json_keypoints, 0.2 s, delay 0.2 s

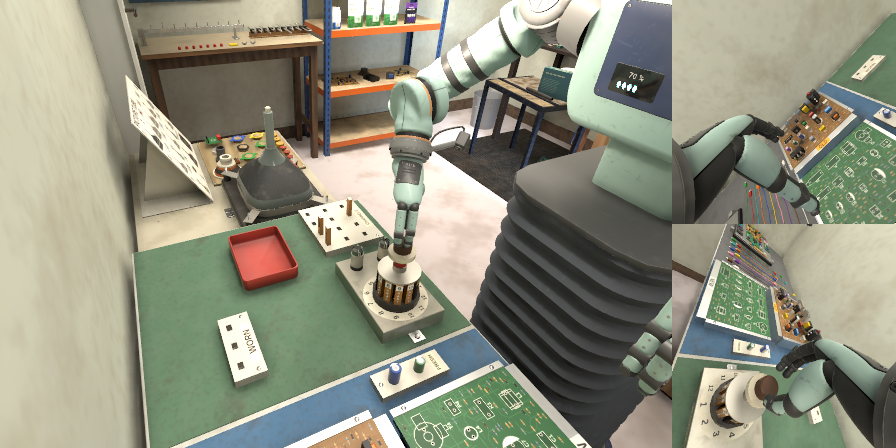R 390 -110 174, 0 0 -100, 65 76 0, 33, tips 13 17 104, 20 63 105, 6 63 105. L 397 244 317, 0 0 -100, -100 0 0, 81, tips 13 10 103, 18 -89 104, 3 -90 105. Base. Camera 715 301 562, -36 -72 -59, -90 43 2
{"right": {"points": [390.1, -109.9, 294.5, 372.3, -130.2, 174.6, 407.0, -89.9, 174.4], "thumb": [12.5, 17.1, 103.9], "index": [20.0, 62.8, 104.8], "middle": [5.5, 62.8, 104.9]}, "left": {"points": [397.1, 243.8, 436.5, 346.6, 243.9, 316.6, 447.2, 243.9, 316.5], "thumb": [12.8, 10.3, 103.3], "index": [17.8, -89.1, 104.3], "middle": [3.4, -89.6, 105.2]}, "base": [0.0, 0.0, 0.000]}

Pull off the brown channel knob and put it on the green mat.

{"right": {"points": [388.8, -108.2, 280.9, 371.4, -128.2, 161.0, 405.5, -88.5, 160.8], "thumb": [12.4, 18.2, 104.5], "index": [20.1, 61.7, 104.8], "middle": [5.5, 61.5, 105.0]}, "left": {"points": [397.1, 243.7, 436.6, 346.6, 243.8, 316.7, 447.2, 243.8, 316.5]}}
